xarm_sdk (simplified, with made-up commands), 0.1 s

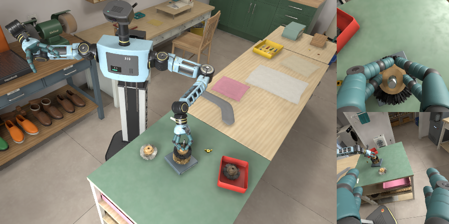R 415 -286 505, 44 78 -44, 78 -58 -25, 112, tips 19 -66 131, 19 66 131, -19 66 131, -19 -66 131. L 520 436 139, 53 24 -82, 41 -91 0, 0, tips 19 11 127, 19 -6 125, -19 -24 131, -19 24 131. Base. Camera 1349 393 1158, -73 -5 -68, -13 99 7
right.set_servo_cartesian([415.4, -285.8, 504.7, -151.0, -59.6, 27.8])
right.set_gripper_position(850)
right.move_thumb(18.6, -65.8, 131.2)
right.move_index(18.6, 65.7, 131.2)
right.move_middle(-18.6, 65.7, 131.2)
right.move_ring(-18.6, -65.7, 131.2)
left.set_servo_cartesian([519.6, 436.2, 139.2, 179.9, -35.2, 24.3])
left.set_gripper_position(2)
left.move_thumb(18.6, 10.5, 126.6)
left.move_index(18.6, -5.9, 125.3)
left.move_middle(-18.6, -24.0, 130.7)
left.move_ring(-18.6, 23.6, 130.5)
base.move(0.0, 0.0, 0.0)

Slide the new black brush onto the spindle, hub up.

right.set_servo_cartesian([415.5, -286.0, 504.5, -151.0, -59.6, 27.9])
left.set_servo_cartesian([519.4, 435.8, 139.2, 179.8, -35.2, 24.3])
left.set_gripper_position(41)
left.move_thumb(18.6, 15.0, 128.1)
left.move_index(18.6, -10.6, 126.9)
left.move_middle(-18.6, -9.0, 125.7)
left.move_ring(-18.6, 8.7, 125.6)
